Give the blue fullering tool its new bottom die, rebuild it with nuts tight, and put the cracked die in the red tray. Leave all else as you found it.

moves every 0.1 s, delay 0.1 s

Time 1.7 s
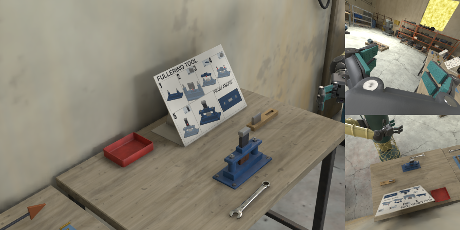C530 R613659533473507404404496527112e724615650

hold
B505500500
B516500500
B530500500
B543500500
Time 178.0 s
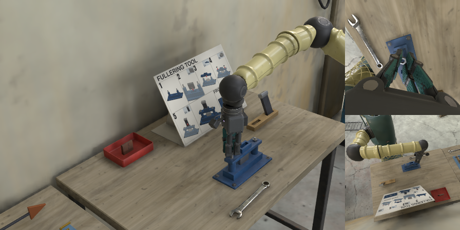C530 R535714561500600500478500598012e621644644

R500501496
R503501500
R505500502
R503500502
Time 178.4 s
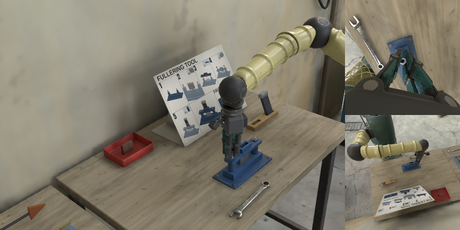C530 R535714560500600500478500598012e621643644

R498500501
R495501501
R496501500
R500500498
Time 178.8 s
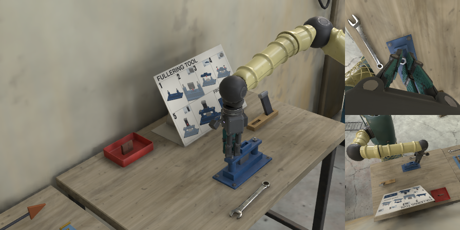C530 R535714561500600500478500598012e621644643

R503500496
R504501496e499502501
R501502500
R499504503
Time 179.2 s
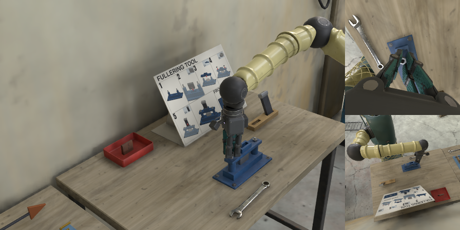C530 R536715560500600500478500598012e621644643

R499506502
R499507501
hold
R499500500
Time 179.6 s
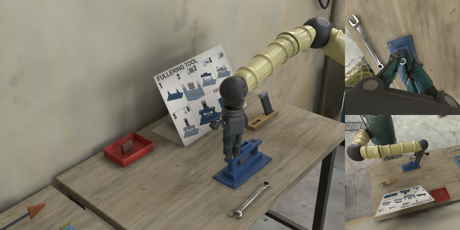C530 R535715560500600500478500598012e621644644

hold
R500501500
hold
hold
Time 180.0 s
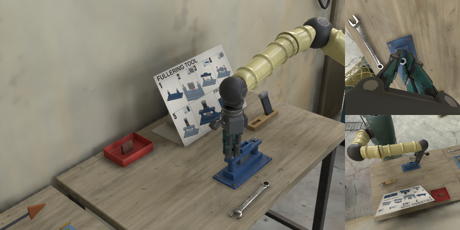C530 R535715560500600500478500598012e621644643

hold
R500501501500523500500
R500502501500545500500e504484493
R500502500500554500500
R500502499500555500500e505480489
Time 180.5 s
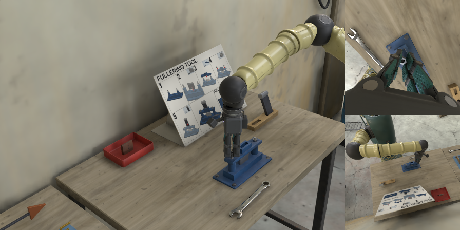C530 R535715561500600500520500598012e623638641

R500502500500555500500
R500502500500555500500e505479486
R499501500500555500500
R499500500500555500500e506477482
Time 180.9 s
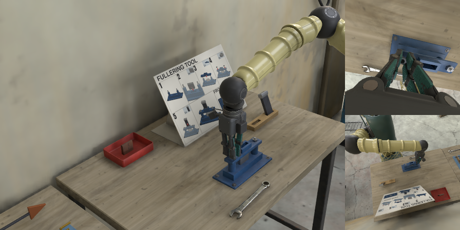C530 R535715561500600500586500552012e625629635

R499499499500555500500
R499499500500555500500e507476480
R499499500501554500500
R499499500501554501500e508476476
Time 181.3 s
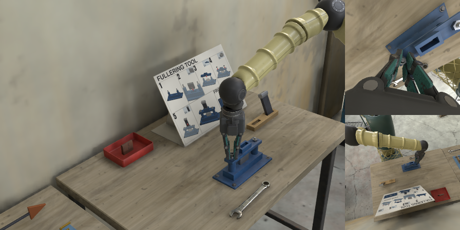C530 R535715561501600500596499472012e628618626

R499499500501555501500
R499499500500555501500
R499499500500554500500e507478470
R499499500500554500500
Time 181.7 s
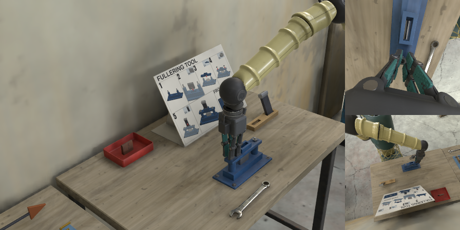C530 R535715561500600500545500411012e631608614

R499500500500554500500e508480465
R499500500501555500500
R499500500501555500500e508482460
R499499500501555501500
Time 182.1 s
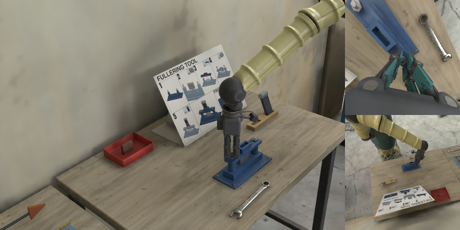C530 R535716561501600500466500406012e634600598

R499499500501554501500e507487459
R499499500501554500500
R499500500500551500500
R499500500500547501500e504495475
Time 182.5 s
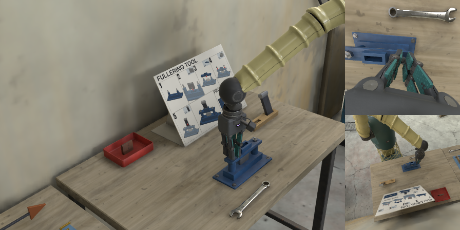C530 R535715560501600500413501451012e636597584

R499500500501546501500e502498492
R499500501500545500500e500500499
R499500500500539500500e500500497
R499500500501523501500
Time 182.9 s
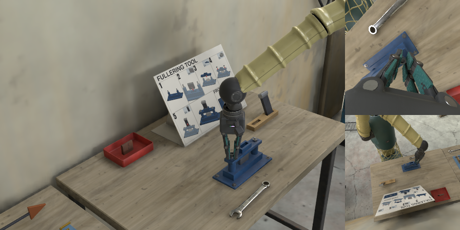C530 R535715560501600500403501526012e636595578

hold
hold
R499500500499477500515e497504522
R499500500500454500513
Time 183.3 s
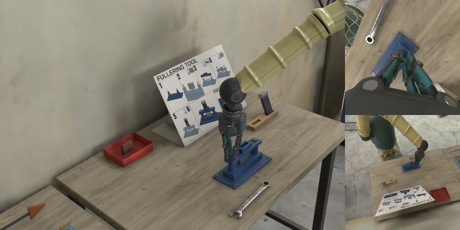C530 R535715560500600501406500535012e636595579

R499501501500445500500e493510546
R500500499500444500500
R500500499500445500500
R501500500500445500500e492517542
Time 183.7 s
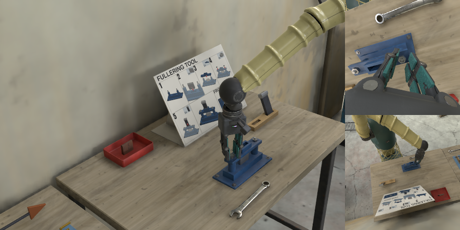C530 R535715561500600500410500456025e634600598

R501499500500446499500
R500499500500446499500e491521539
R499500499500446500500
R500500499499445500500
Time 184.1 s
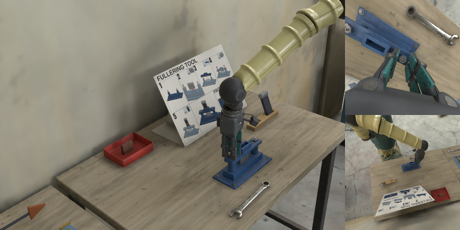C530 R535715561500600501461501408025e632606611

R501500500499446500500e492524531
R500500500500445500500
R500500500500446500500e492525526
R500500499500446500500
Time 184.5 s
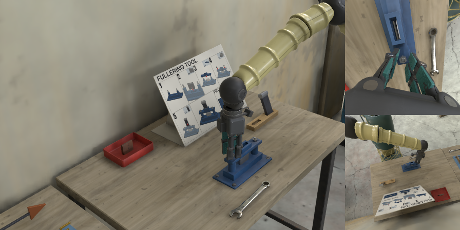C530 R535715561500600500550500413025e628619627

R500500500500446500500e492525522
R500500500500446500500
R500500499500445500500e492525518
R500500499500445500500
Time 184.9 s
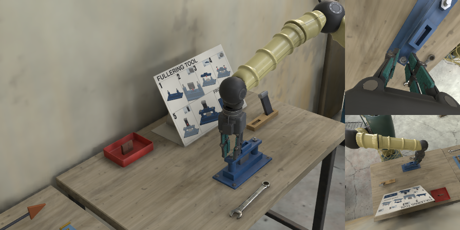C530 R535715561500600500597500477025e625629636

R500501500500446500500e493524514
R500500500500446500500
R500500500500445500500e494523512
R500499500500446500500
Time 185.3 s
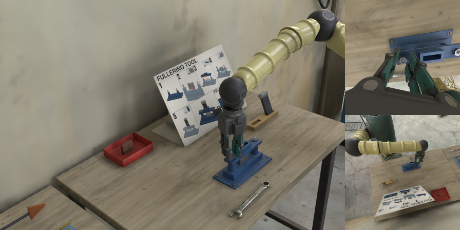C530 R535715561500600500583500555025e622639641

R501501499500446500500e494521509
R500500499500445500500
R500500500500447500500e494520508
R500500500500452500481
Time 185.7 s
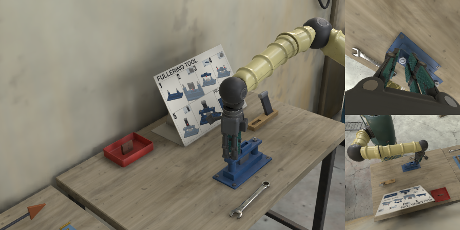C530 R535715561500600500517500599025e620647645

R500500500500487500500e499505502
R500500500500528500500
R499499500500549500500e504484494
R498499500501555500500
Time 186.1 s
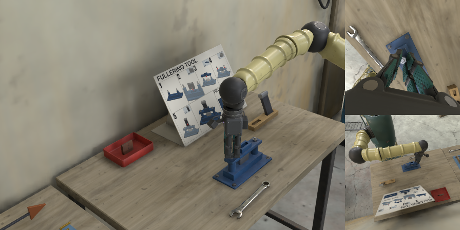C530 R536715561501600500507500600013e620647645

R498499500501556500500e505479490
R498499500501556501500
R498499500500556501500e506479489
R498499500501556501500
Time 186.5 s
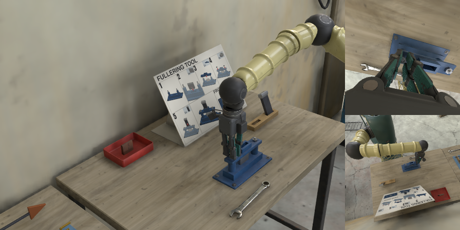C530 R536715561501600500583499556012e623637640

R498499500501556501500e506477486
R498499500501556500500
R498499500500556500500e506476483
R498499500501556501500
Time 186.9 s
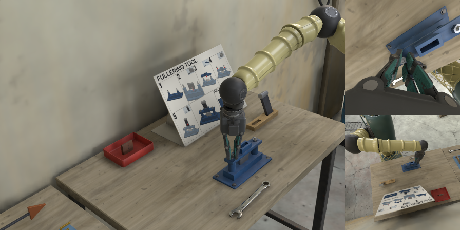C530 R536715561501600500597499478012e625628634

R498500500501556501500e507475479
R498500500501556501500
R498500500501556500500e507475475
R498500500501556500500
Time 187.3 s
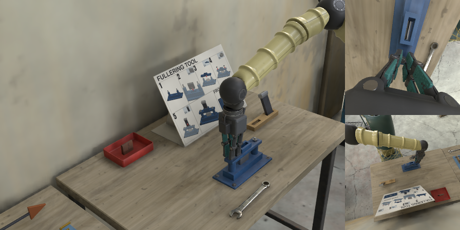C530 R536715561501600500559499419012e627620627

R498500500501556500500e508476471
R498500500501556501500
R498500500501555501500e509477466
R498500500501556501500
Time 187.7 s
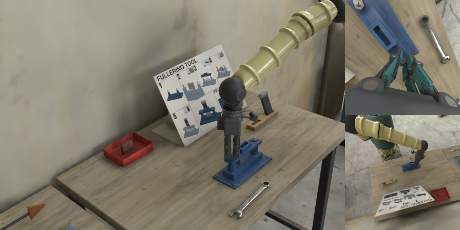C530 R536715560501600499471500404012e631607612

R498500500501556500500e508479461
R498500500501556500500
R498500500501556500500e507483458
R498500500501556500500
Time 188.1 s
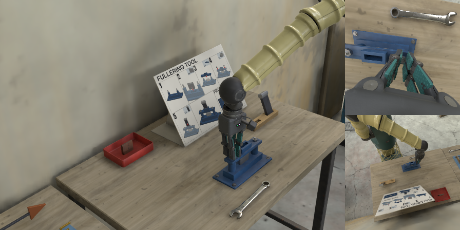C530 R536715560501600499410500456012e634600596

R498500500501556500500e507488454
R498500500502554501500
R498500501502537501500e504494467
R498500501501516501500
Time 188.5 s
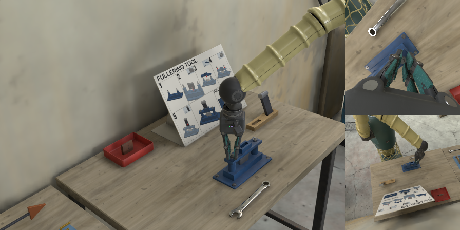C530 R536715560501600499403501524012e636596582

hold
hold
R500500500500500500500
hold
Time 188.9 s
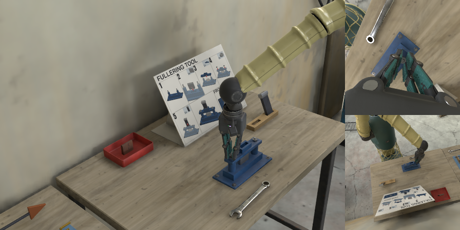C530 R536715560501600500407501537012e636595579

hold
hold
R499500500500479500514
R498500500500456500500
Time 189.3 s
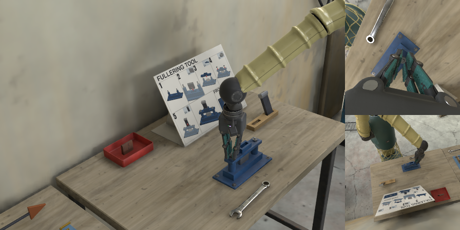C530 R536715560501600500403501526012e636596582

R498500501500446500500e493511544
R500500500500445500500
R500500500500446500500e493515543
R500500499500446500500
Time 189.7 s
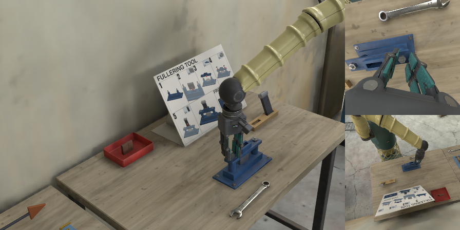C530 R535715561500600501415501447026e633601600

R500500500499446500500
R500500500499446500500e493521538
R500500500500446500500
R500500500500445500500e491524533
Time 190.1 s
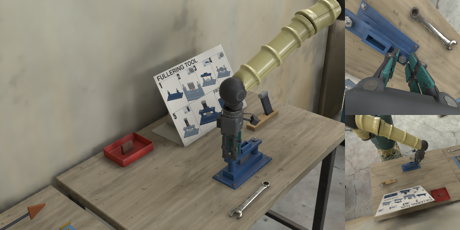C530 R535715561500600500480500402027e631609615

R500500499500445500500
R500500500500446500500e492525528
R500500499500446500500
R500500499500446500500e492525523
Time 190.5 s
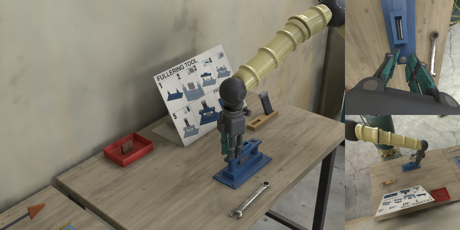C530 R535715561500600500558500419027e627620628

R500500499500446500500
R500500500500445500500e493525520
R500500500500445500500
R500500500500446500500e493524516
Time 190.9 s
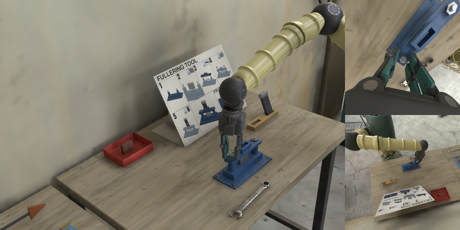C530 R535715561500600500599500487026e625630636

R500500499500446500500
R501501500500445500500e493523512
R501500500500446500500
R500500500500446500500e494521510
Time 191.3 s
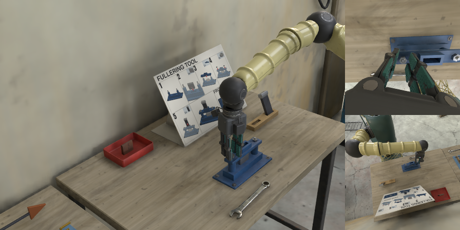C530 R535715561500600500577500564026e622640642

R500500499500446500500e493522509
R500501499500446500500
R500500500500447500500e495519507
R500499500500452500480
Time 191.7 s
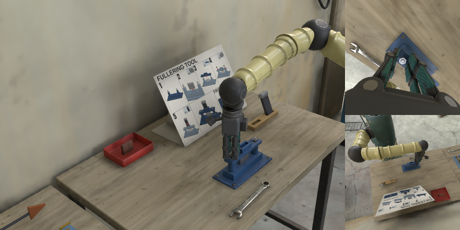C530 R535715561500600500517500599027e620646644

R500501500500487500500e499505502
R500500500500527500500
R499501500500548500500e504485494
R499502500501553500500e504484493
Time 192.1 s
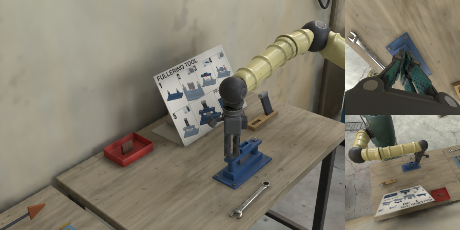C530 R535715561500600500526500597003e620646645

R499502500500554500500
R499502499500554500500e505480491
R499502499500555500500e505481490
R499502499500555500500
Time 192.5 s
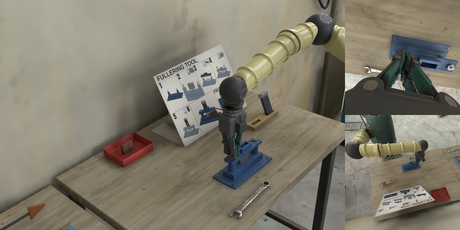C530 R535715561501600500582500557003e622640642

R499502500501555500500e506478487
R500502500501555500500
R500502500500555500500e506478485
R500502499500555500500
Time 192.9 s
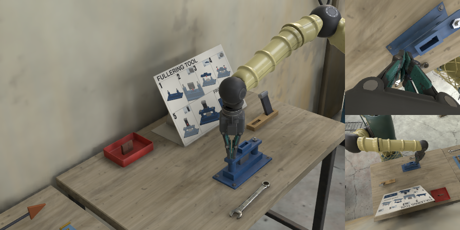C530 R535715561501600500595499469002e625628635

R500502499500555500500e506477482
R500502499501554500500
R500502499501554500500e506477477
R499502499501554500500
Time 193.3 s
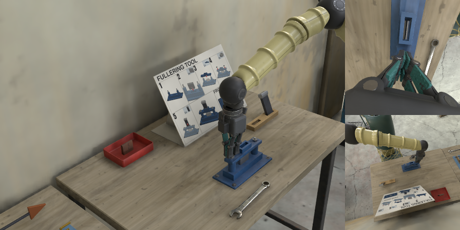C530 R535715561500600500542500409001e628618626

R499502499500555500500e507477473
R499502499500555500500
R499502499500555500500e507478468
R498503499501554500500
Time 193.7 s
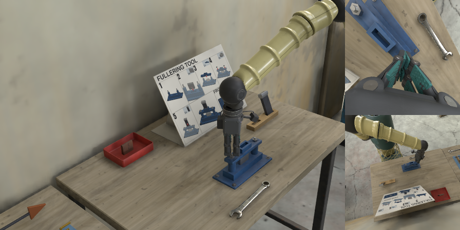C530 R536715561501600500462500407000e631608614

R498503499501554500500e507481464
R498503500501555501500
R499503500500555501500e507483461
R499503500500554500500
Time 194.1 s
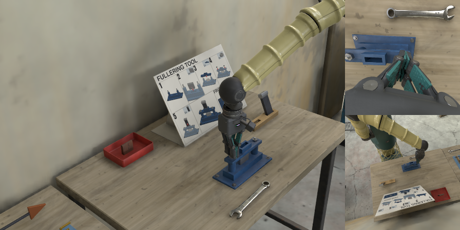C530 R535715560500600500406500465000e634600598

R499503501501554500500e506488457
R500503501501554500500
R500503500501538500500
R500502500501516500500
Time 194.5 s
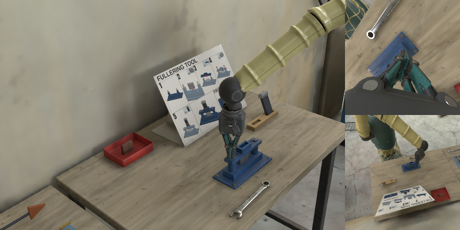C530 R535715561500600500406501535000e636596581

hold
hold
R500500500500500500500
hold
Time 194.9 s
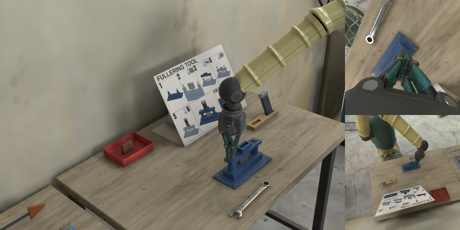C530 R535715561500600500408500539000e636596580

hold
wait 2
R500500500500500500500
hold
hold
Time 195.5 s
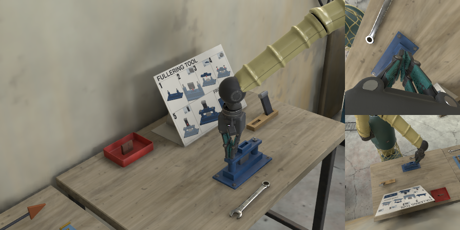C530 R535715561500600500408500539003e636596580

hold
R500501500500476500523
R501503499500454500500e494508536
R500503500500446500500
R501504500500445500500e492515544
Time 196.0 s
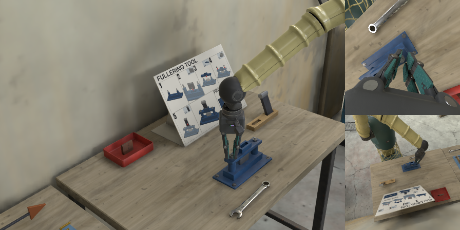C530 R535715561500600500401500486026e635598591

R500502499500445500500e492517544
R500502500500445500500
R500502501499445500500
R500502500500445499500e491523539
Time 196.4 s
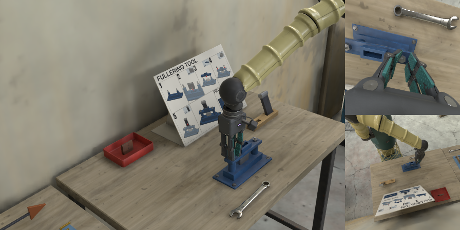C530 R535715560500600500443500418024e632605608

R499502501500445500500
R499501500500445500500
R499501500500446500500e492525530
R500501499500446500500
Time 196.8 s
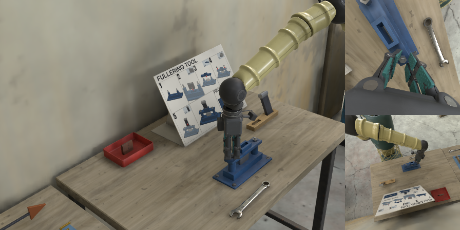C530 R535716560500600501511501401025e630612619

R500501501499445500500
R500499500500445500500e492525524
R500499499500446500500
R500501500500446500500e493524519
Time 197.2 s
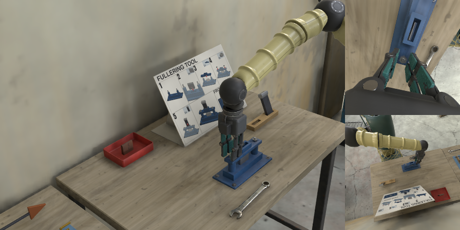C530 R535715560500600500580500440026e626623631

R500501500500446500500
R500500500500445500500e493524515
R500499499500446500500
R500500499500446500500e494523513
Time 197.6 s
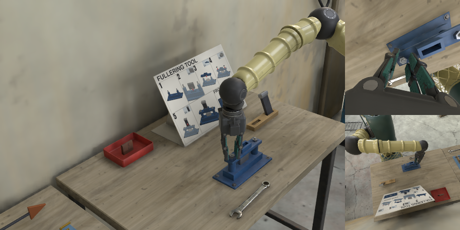C530 R535716561500600500598500518026e624633638

R500500499500445500500
R500501500500445500500e494522510
R500500500500447500500
R500500500500448500500e495520508
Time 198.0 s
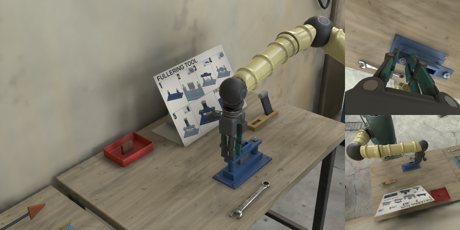C530 R535716561500600500546500589026e621644644

R500500499500448500500
R500501500500451500481e495518506
R500500500500483500500
R500500500500524500500e502493498
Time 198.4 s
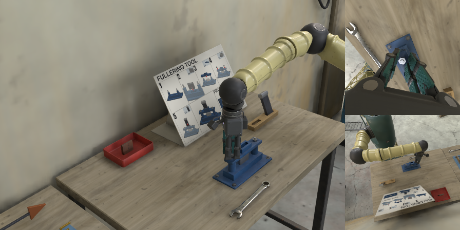C530 R535716560500600500487500599017e619650646

R499500500500547500500
R498500500500553500500e504482493
R498500500501554500500
R498500500501555500500e505480490
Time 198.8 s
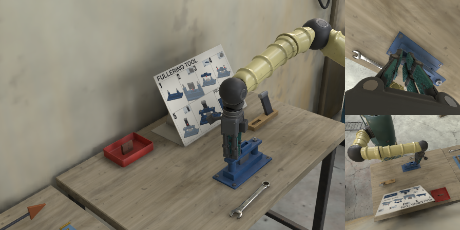C530 R536716561501600500559500581013e621643643

R498500500501556501500
R498500500501556501500e506479489
R498500500501556501500
R498500500500556500500e506477486
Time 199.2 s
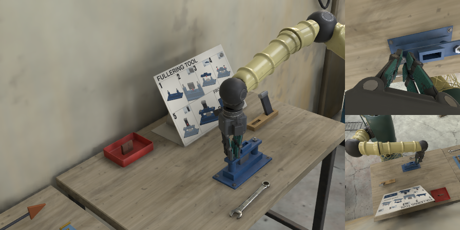C530 R536716561501600500599499512012e623634639

R498500500500556500500e506477485
R498500500501556501500e506476482
R498500500501556501500
R498500500501556500500e507475478
